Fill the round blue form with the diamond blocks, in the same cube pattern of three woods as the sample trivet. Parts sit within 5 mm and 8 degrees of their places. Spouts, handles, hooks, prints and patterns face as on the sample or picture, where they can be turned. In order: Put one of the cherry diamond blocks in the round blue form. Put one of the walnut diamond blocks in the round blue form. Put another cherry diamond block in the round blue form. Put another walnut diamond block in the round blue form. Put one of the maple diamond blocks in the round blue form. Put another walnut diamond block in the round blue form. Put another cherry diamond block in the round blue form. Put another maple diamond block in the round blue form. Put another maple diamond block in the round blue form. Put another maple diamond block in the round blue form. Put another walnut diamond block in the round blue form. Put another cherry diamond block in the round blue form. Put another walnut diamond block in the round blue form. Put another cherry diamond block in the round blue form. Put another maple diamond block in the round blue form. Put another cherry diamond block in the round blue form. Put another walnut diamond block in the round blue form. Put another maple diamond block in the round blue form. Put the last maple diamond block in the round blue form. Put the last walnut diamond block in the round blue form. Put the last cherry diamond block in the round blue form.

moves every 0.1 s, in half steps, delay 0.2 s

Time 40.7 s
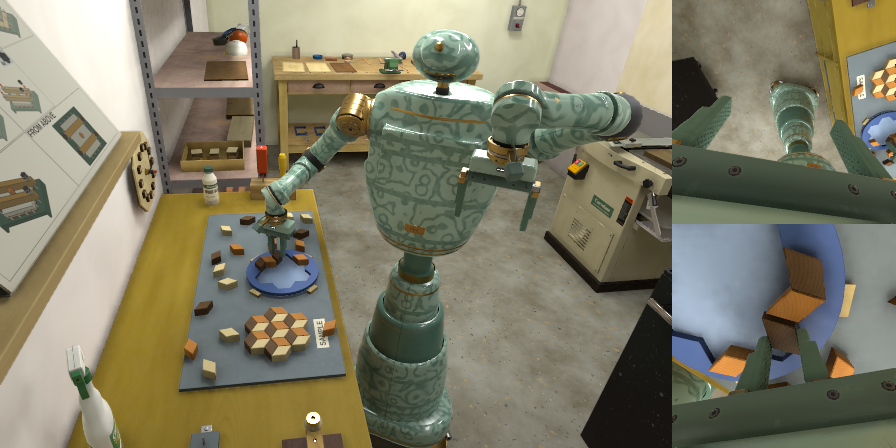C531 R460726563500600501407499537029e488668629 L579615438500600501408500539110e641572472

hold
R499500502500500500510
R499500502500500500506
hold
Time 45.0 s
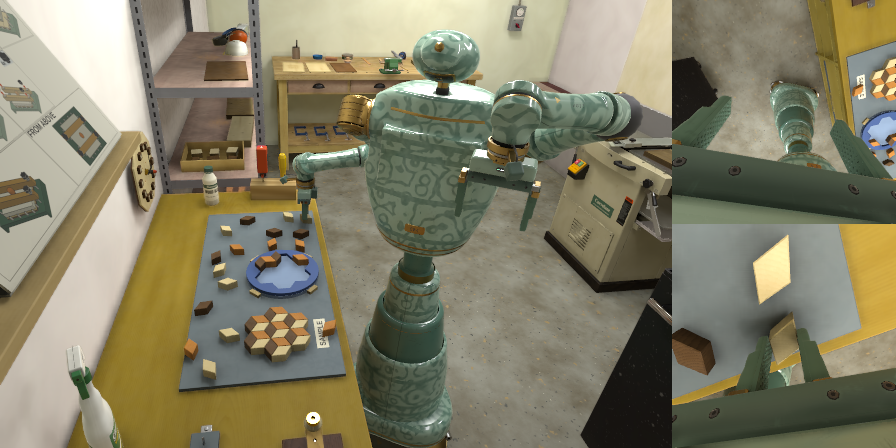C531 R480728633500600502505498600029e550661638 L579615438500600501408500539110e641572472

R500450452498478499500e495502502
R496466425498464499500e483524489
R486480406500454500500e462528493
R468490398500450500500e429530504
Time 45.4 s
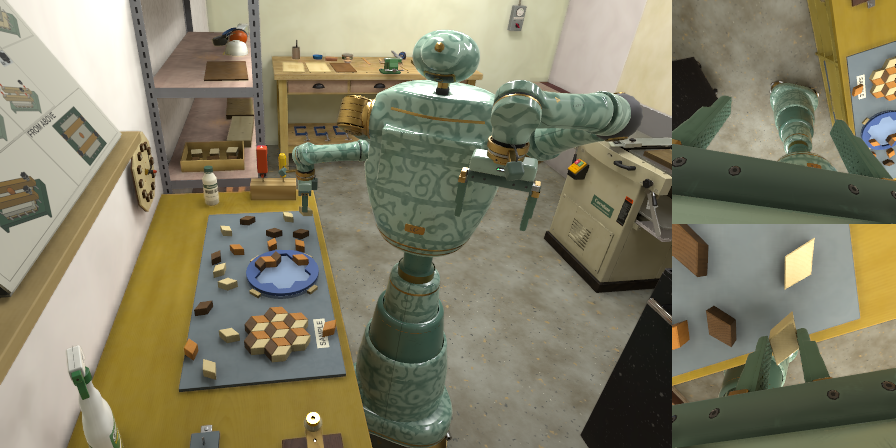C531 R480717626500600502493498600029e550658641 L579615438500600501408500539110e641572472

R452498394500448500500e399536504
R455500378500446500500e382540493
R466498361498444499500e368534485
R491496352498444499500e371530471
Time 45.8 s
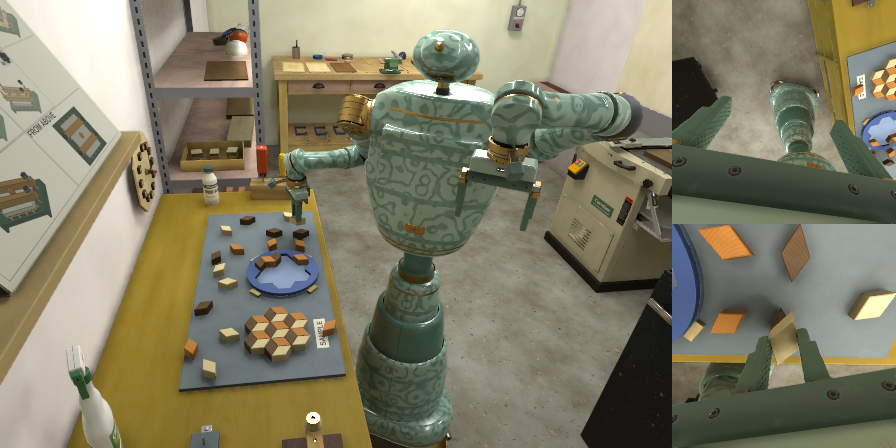C531 R472715603499600502456498590029e536665641 L579615438500600501408500539110e641572472

R516498353498446499500e388532452
R537500366498448499500e413534439
R545502384498448499500e434530434
R542504411498456499500e459526442
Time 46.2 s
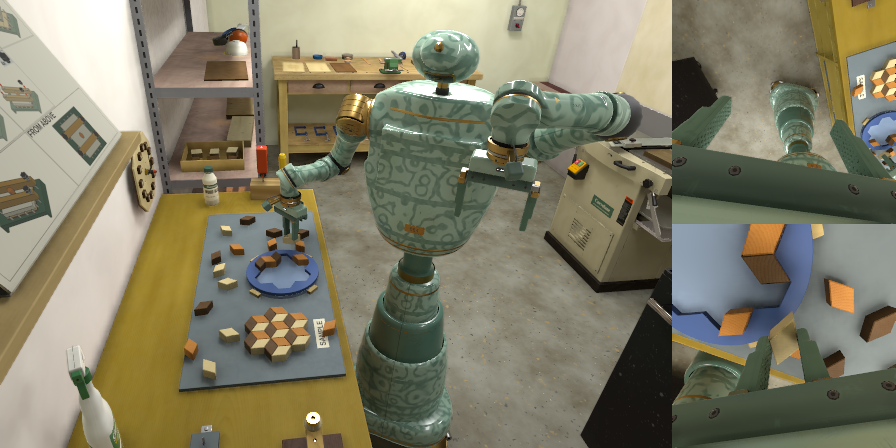C531 R471715571499600502424498564029e509672634 L579615438500600501408500539110e641572472

R534508438498468499500
R520514463499480497500
R506514479499490497500
R502510490498496499500
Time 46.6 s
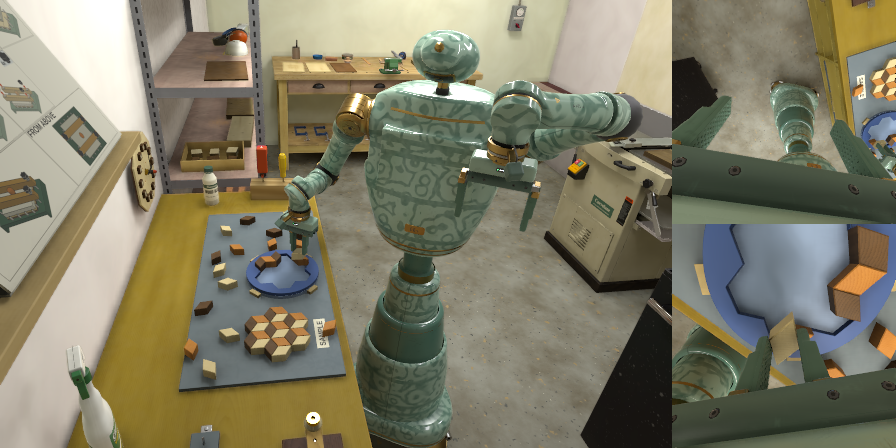C531 R479717554498600501408498539029e498678622 L579616438500600501408500539110e641572472

hold
hold
hold
R499508502
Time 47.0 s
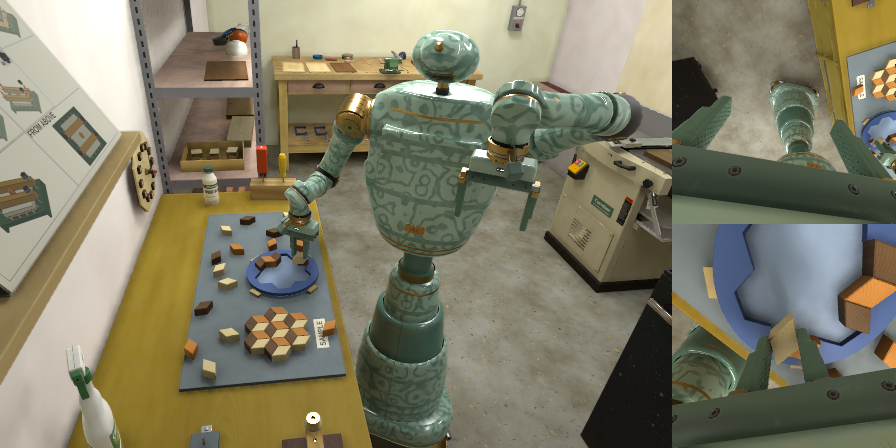C531 R479719552499600501407499537029e499679620 L579615438500600501408500539110e641572472

R499520502
R500528500
R502528501
R505522504
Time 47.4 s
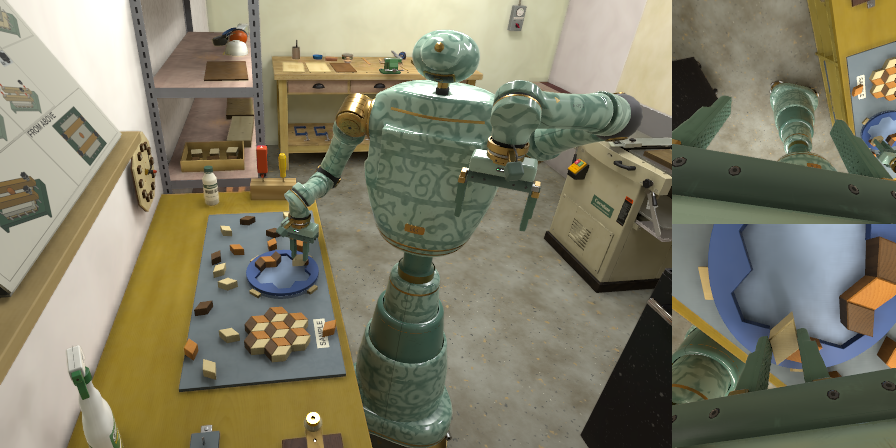C531 R479722552499600501407499537029e500680620 L579615438500600501408500539110e641572472

R509514506
R507508505
R503506503
hold
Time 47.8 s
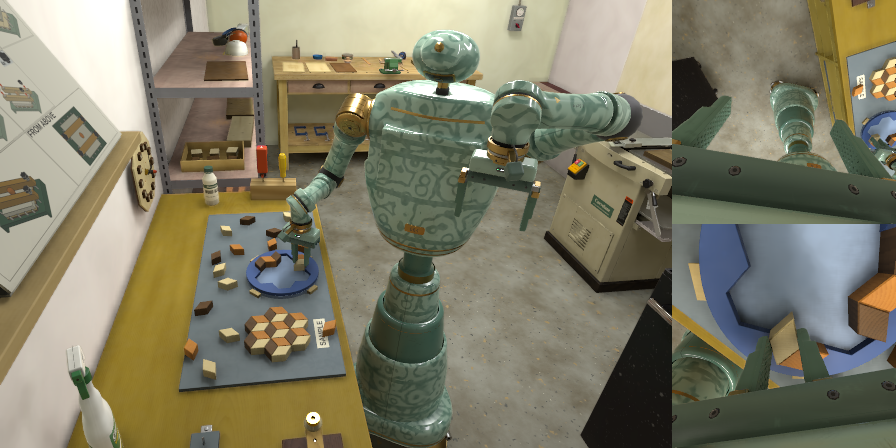C531 R480726553499600501407499537029e503680620 L579615438500600501408500539110e641572472

R502502501500500500510
R502500501500500500506
hold
hold
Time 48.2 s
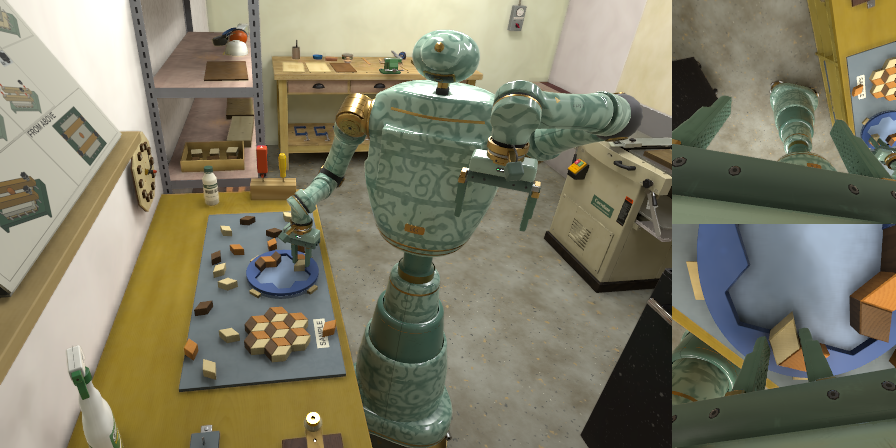C531 R481727553499600501407499537038e503680621 L579615438500600501408500539110e641572472

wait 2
R500484500e502502496
R497468501500500500508e495500496
R479468504500504500500e482496497
R458476509500508500500e473494498
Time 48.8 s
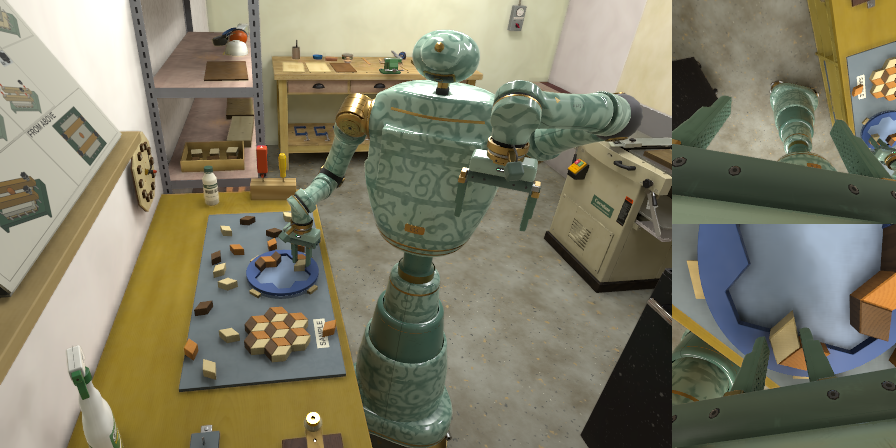C531 R481726553499600501407499537035e503680621 L579615438500600501408500539110e641572472

R433488512501512498500e467492495
R415496513500514500500e464492492
R405498515500516500500e463492489
R403498517500518500500e462492487
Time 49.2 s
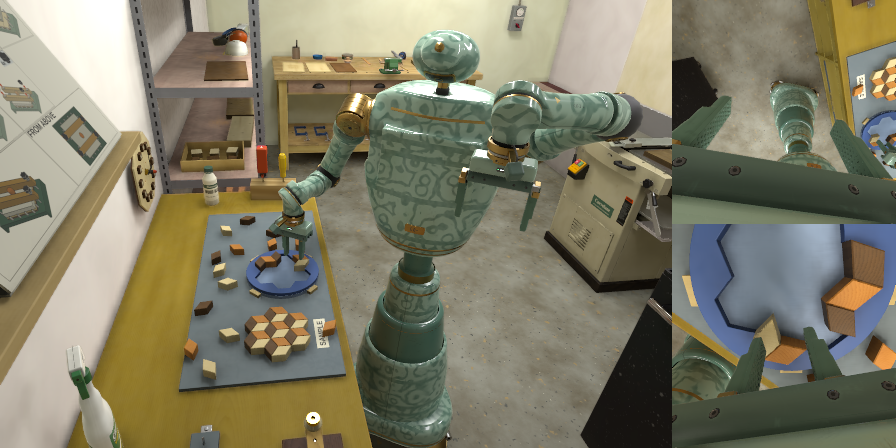C531 R472721555499600501409499542043e498679620 L579615438500600501408500539110e641572472

R403498517499518502500e459490483
R403498517499518502500e461492480
R403498517502518501500e459492475
R401498516502516501500e457490472
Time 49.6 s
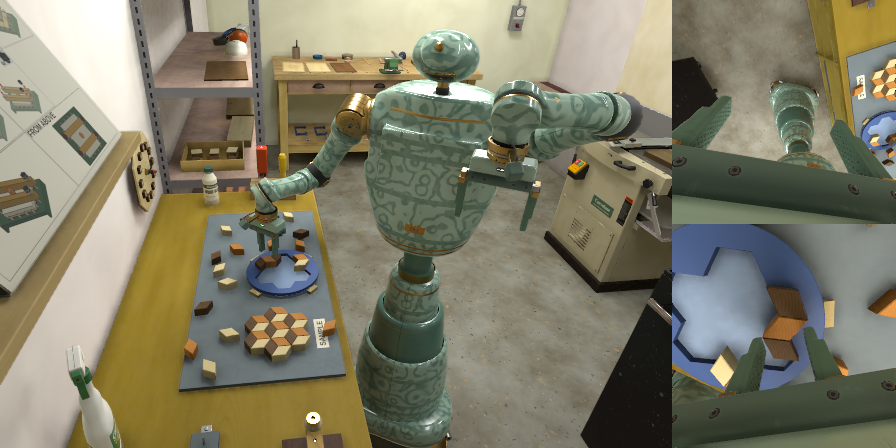C531 R451720558500600501415499553043e490677617 L579615438500600501408500539110e642572472

R402500514499516502500
R403502515499518502500
R407508516501516503500
R413514517501514503500
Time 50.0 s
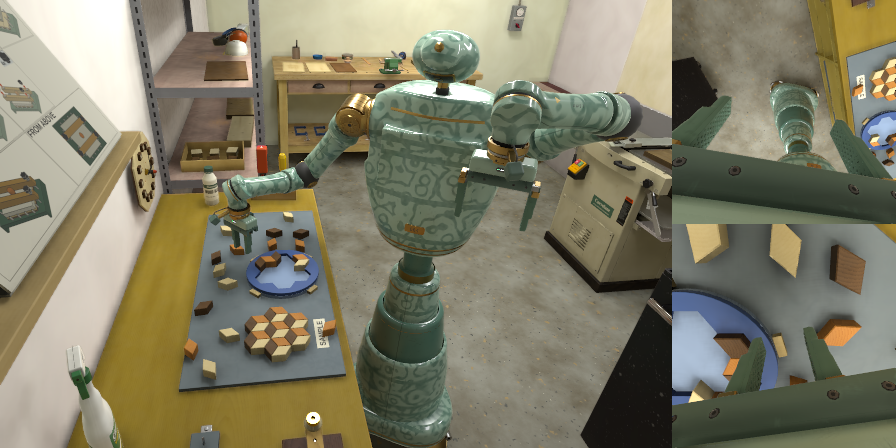C531 R430720561501600501423500563043e480675611 L579615438500600501408500539110e642572472

R433516512501512503500
R454514507501510503500
R476508505
hold
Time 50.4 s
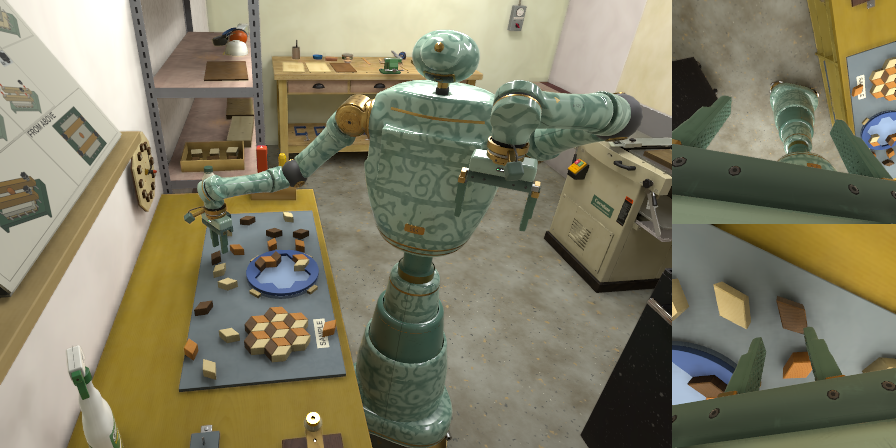C531 R412723565501600502430499572043e471671604 L579615438500600501408500539110e642572472

hold
hold
R502512501
R502524501500498500500
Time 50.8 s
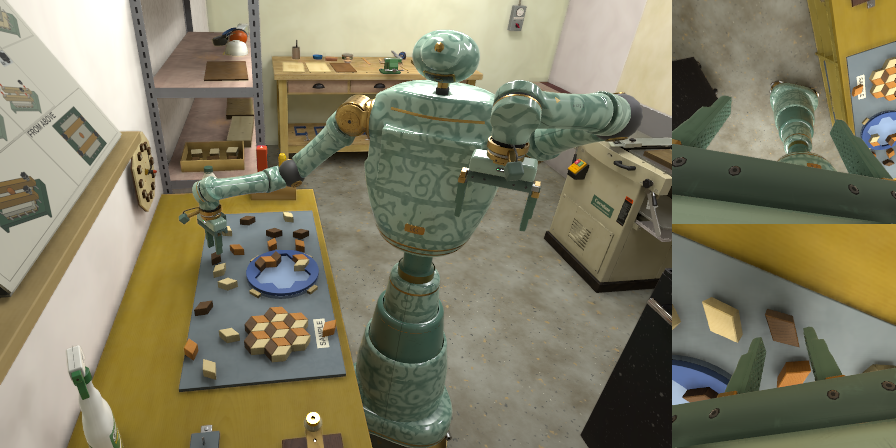C531 R409724565500600502432498573043e470670603 L579615438500600501408500539110e641572472

R502528501
R500524500
R500516500
R500508500500500500480
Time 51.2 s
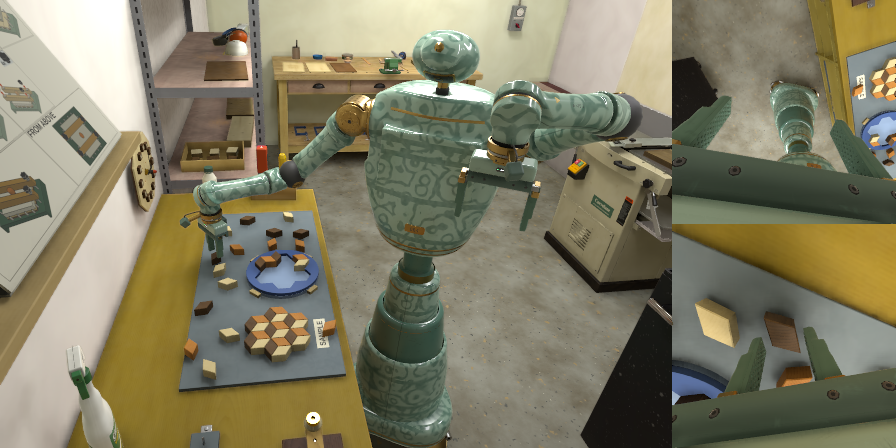C531 R409728565500600502431498572043e470670602 L579615438500600501408500539110e641572472

R500502500
hold
R498500499
R498500499500500500492
